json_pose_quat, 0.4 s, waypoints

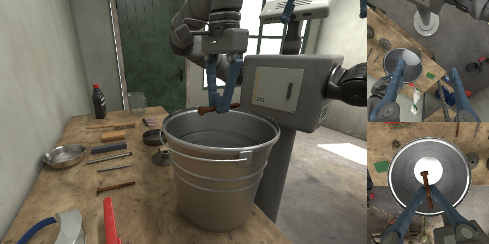R 510 54 300, 0 -1 -100, -17 -99 1, 10. L 330 171 491, 0 -1 -100, -20 98 -1, 124. Camera 846 324 426, -60 -72 -36, -76 64 -1
{"right": {"position": [0.510, 0.054, 0.300], "rotation": [0.003, 0.996, -0.086, 0.001], "gripper": 0.010}, "left": {"position": [0.330, 0.171, 0.491], "rotation": [0.001, -0.102, 0.995, -0.003], "gripper": 0.124}}

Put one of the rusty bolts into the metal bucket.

{"right": {"position": [0.493, 0.081, 0.134], "rotation": [0.000, 0.996, -0.086, -0.001], "gripper": 0.000}}
